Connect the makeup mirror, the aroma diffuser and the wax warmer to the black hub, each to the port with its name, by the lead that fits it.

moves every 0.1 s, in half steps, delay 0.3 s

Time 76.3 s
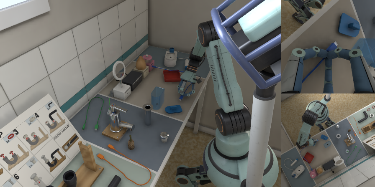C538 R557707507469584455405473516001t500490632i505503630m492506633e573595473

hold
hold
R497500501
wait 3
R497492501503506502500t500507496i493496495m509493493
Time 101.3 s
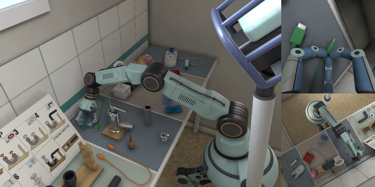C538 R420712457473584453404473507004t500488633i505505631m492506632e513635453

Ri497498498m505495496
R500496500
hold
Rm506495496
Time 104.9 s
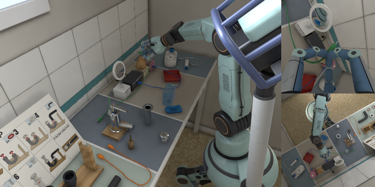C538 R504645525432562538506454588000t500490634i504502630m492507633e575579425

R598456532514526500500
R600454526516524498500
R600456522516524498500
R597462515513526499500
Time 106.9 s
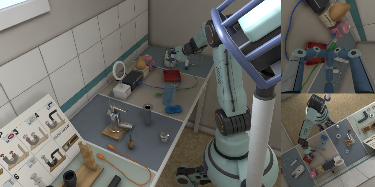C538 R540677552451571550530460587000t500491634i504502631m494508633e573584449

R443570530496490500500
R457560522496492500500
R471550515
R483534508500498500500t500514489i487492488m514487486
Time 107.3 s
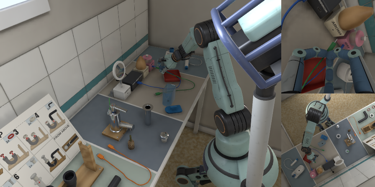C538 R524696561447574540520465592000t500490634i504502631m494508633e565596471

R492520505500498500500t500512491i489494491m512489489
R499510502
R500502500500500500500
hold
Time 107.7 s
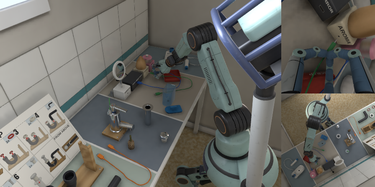C538 R519706563446576537517467593000t500490634i504502631m494508633e563602477

hold
R499500502500502500500
R495500504498510499500
R491500503497518498500
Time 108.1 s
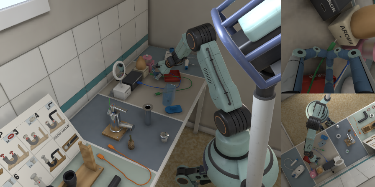C538 R519707563446576537516467593000t500490634i504502631m494508633e563602477

R488500504498518496500
R490500505499514497500
R490500505500508500500
R490500505500504500500
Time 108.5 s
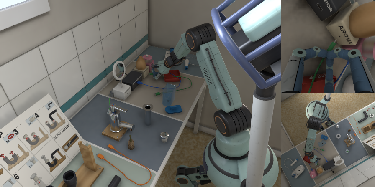C538 R517707564450577540524468592000t500490634i504502631m494508633e561602476

R490500505
R490500505
R491500503
R490500505
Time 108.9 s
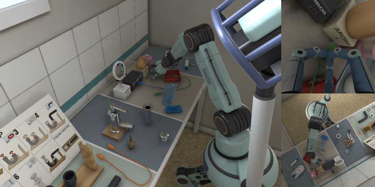C538 R515707566453577543529468590000t500490634i504502631m494508633e559602475

R487500506t500513490i487493489m514488487
R484500506t500515489i486492487m515487485
R487502506i485492486m515487485
R491500506t500509494i489494491m510490491
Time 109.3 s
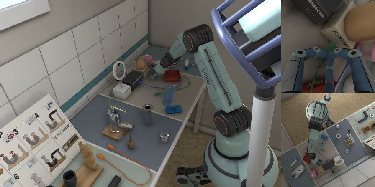C538 R514707567453577543529468590000t500491634i504502631m495508633e559603476

R491500506t500508495i491495493m508491493
R490500505
R490500505i490495492m509491492
R490500505t500509494
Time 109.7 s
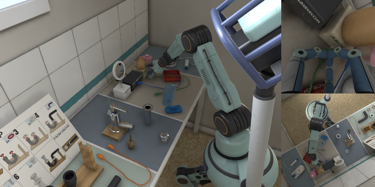C538 R511707568453577543529468590000t500493633i505502632m495506632e558604477

R490500505i489495491m510491490
R487500506t500511492i488494489m512490489
R483500508t500512491i486493488m514490487
R480502509498500499500t500513490i485492486m515489485
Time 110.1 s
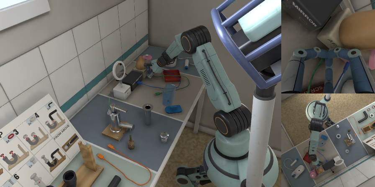C538 R509707569453577543529468590000t500492633i504502632m495506633e557605477

R476502511t500514489i485492484m517489484
R474502512m517489484
R496504502498500499500
hold
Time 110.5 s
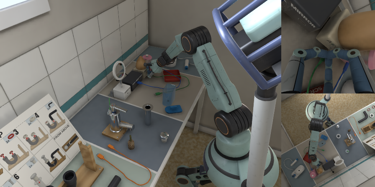C538 R509706569452577543530468590000t500492633i502501632m493505633e557605478

hold
Ri486492485
hold
hold
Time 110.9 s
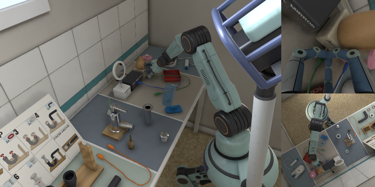C538 R509706569452576544530468590000t500492632i502501632m493505632e557605477

R496504500498498496500
R502502497498496496500t500514490i486493485m516489485
R512502493498492496500t500507493i492497490m510492489
R518502490499484494500t500496498i504504497m498498497
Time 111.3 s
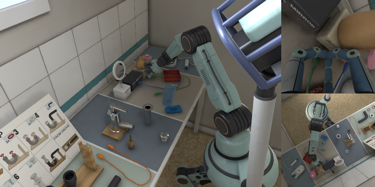C538 R509706569452576543530468590000t500492632i502501632m493505632e557605477

R520500491499470494500t500488500i512509500m489503500
R516500494499458494500t500488502i512509502m488504502
R515502495498448492500m491505502
R515504495498442489500t500497501
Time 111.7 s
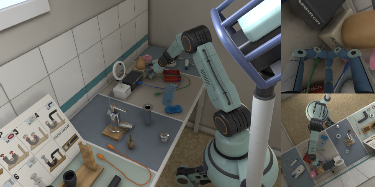C538 R511707567450578538520468593000t500490631i506503630m493505631e559605478

R517504496495446490500i501500500m499501500
R514506497495454490500t500501500
R509504497497468493500i500499500m501500500
R506502499498478496500
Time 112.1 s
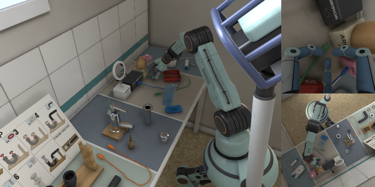C538 R514707566445582515481470593023t500480633i516511633m483509632e563610486

R503500499
R500502500500496500500t500501500i499499500m501500500
hold
R500500500
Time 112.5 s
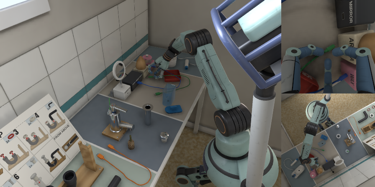C538 R517708565447585501460473587022t500481633i516510632m484509632e563614489

R500500500500502500500
R496502500500508500500
R491504499499516502500
R491506499501518503500
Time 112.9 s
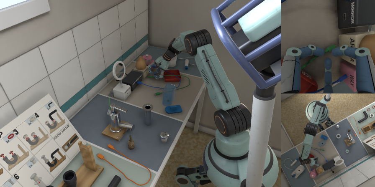C538 R517708565447585501459473587021t500482633i515509632m484509632e563614489

R491506499501518503500
R491506499499514502500
R496508500
R500512500500502500500
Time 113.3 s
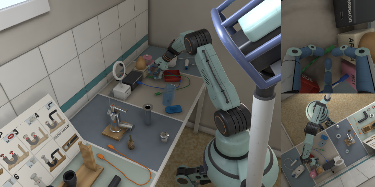C538 R515709565446584507469473591020t500482633i515509632m484509632e562612487

R502510501
R500508500
R500508500
R500510500
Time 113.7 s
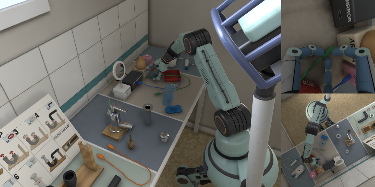C538 R514711565446584509474473593020t500482633i515509632m484509632e562612487

R500510500
R500508500t500505500i496498500m504497500
R500500500
Rt500504500i496498500m504497500
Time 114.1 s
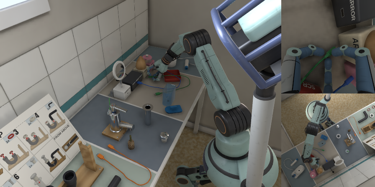C538 R514713565446584509474473593020t500482633i515509632m484509632e562613488

Rt500504500i496497500m504498500
Rt500504500i501500500m504498500
Rt500505500i501500500m504498500
Rt500500499i498499499m502499499
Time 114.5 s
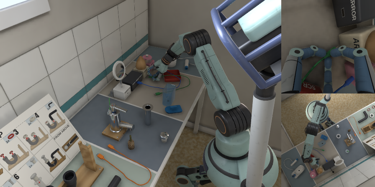C538 R514713565447584509474473593011t500487633i512507632m488507632e562613488

Rt500502497i494497496m505496495
R502502501t500503497i493496496m506495494
Rt500505497i493496496m507495494
R500502500i494497498m508495493
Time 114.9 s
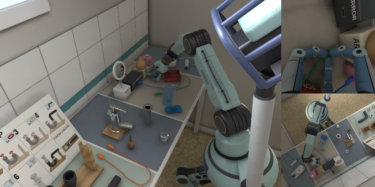C538 R514713565446584509474473593008t500489633i511506632m490506634e562613488

R500502500t500506496i496498499
R500504500t500507496i498499501m509494493
Rt500505497i501501503m506494495
Rt500504497i498499500m506496496
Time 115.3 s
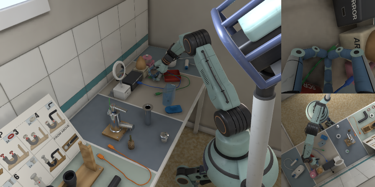C538 R514713565446584509474473593002t500490632i505503629m491506632e562613488

R497498501t500505497i496498499m507495495
R497494501t500506496i495497498m508494494
R500486500i495497497m509494493
R503478499t500507495
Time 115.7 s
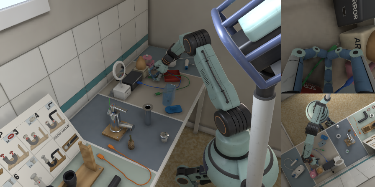C538 R514713565446584509474473593002t500490632i505503629m491506633e562613488

R503476499
R504476498t500506496i496498498m508495494
R504482498t500505497i497498499m507495495
hold
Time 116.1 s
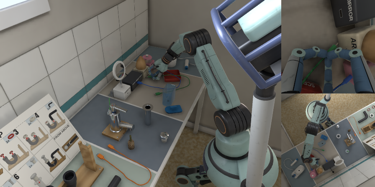C538 R514710565446584509474473593001t500490633i505503629m491506633e562611487

hold
Rt500506496
hold
R500500500500504500500t500508495i494496496m510493492
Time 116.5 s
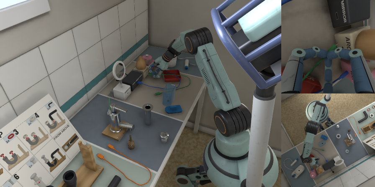C538 R515707564446584509474473593001t500490633i505503630m491506633e563610486

R502500501501508503500t500510493i491495493m513492489
R501500498501516503500
R504500498502526504500t500511492
R505500496502532504500
R509500497501534506500
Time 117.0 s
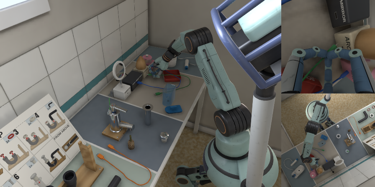C538 R515707565446583512478472594001t500490633i505503630m492506633e563609484

R511502498501530503500
R509502497499522502500
R505502496500514500500
hold
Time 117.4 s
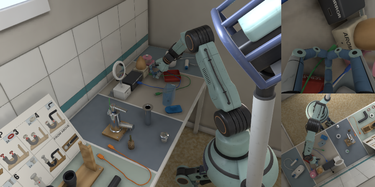C538 R517707564448581525501471596001t500491633i504503630m492506633e562604480

hold
hold
hold
hold
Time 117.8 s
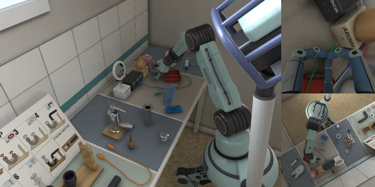C538 R518707564450581530509471595001t500491633i504503630m492506633e562603478

hold
hold
hold
hold
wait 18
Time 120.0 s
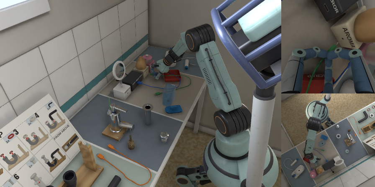C538 R518707564450581530509471595001t500491633i504503630m492506633e562603478

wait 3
R496500502501500503500
R492498505501502506500
R491498506504502505500
R491500506502500504500
R490500505501500503500
R490500505
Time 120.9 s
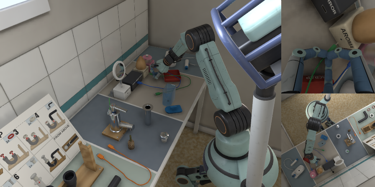C538 R516707565448579531511470595001t500491633i504503630m492506633e562604478

R490498505502500501500
R490500505
R492500505
R491500506
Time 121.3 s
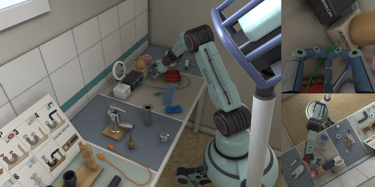C538 R514707566447579532511469594001t500491633i504503630m492506633e561604479

R488500507t500512492i490494492m515490487
R487500506t500513490i488493490m517489485
R487500506t500514489i487492489m518488483
R484500506
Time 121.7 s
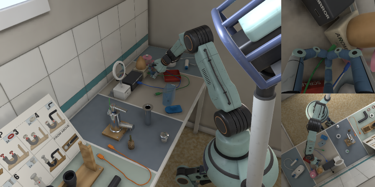C538 R513707567447578532511469594001t500491633i504503630m492506633e560605480

R483502508
R481500511
R479500510
R480500509
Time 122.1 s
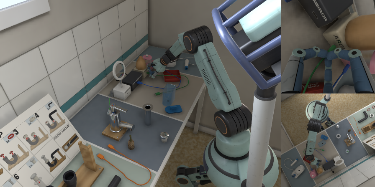C538 R511707567447579532511469594000t500490633i503502629m491506634e560606480

R476500511
R472500513
R469500516
R497502501500500500500
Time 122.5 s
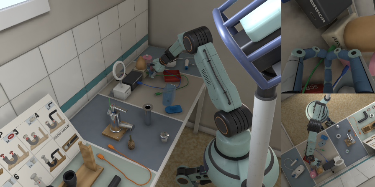C538 R510707568447579532511469595001t500489633i502502629m490505633e559607481

hold
hold
hold
hold
